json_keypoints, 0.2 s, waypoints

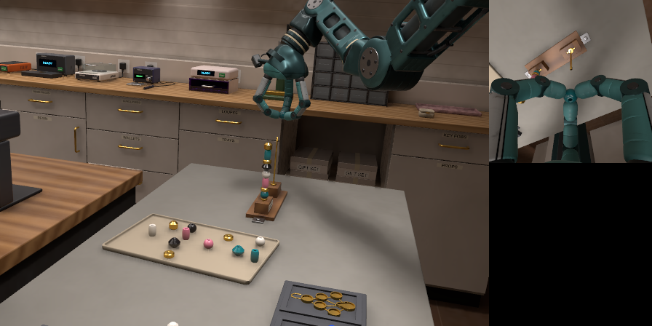R 367 -430 1067, 0 0 -100, -95 -32 0, 14, tips 0 -15 135, 13 7 136, -13 8 136. Camera 377 664 1265, 6 -96 -27, -99 -8 6
{"arm": {"points": [367.4, -430.5, 1187.2, 382.8, -425.0, 1067.1, 350.9, -435.8, 1067.2], "thumb": [0.0, -15.1, 135.2], "index": [13.0, 7.5, 135.6], "middle": [-13.2, 7.6, 135.8]}}

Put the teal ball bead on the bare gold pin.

{"arm": {"points": [372.4, -434.9, 1162.2, 381.7, -431.6, 1042.2, 362.8, -438.3, 1042.2], "thumb": [0.0, -13.0, 133.7], "index": [9.0, 5.5, 133.5], "middle": [-10.1, 4.6, 133.6]}}
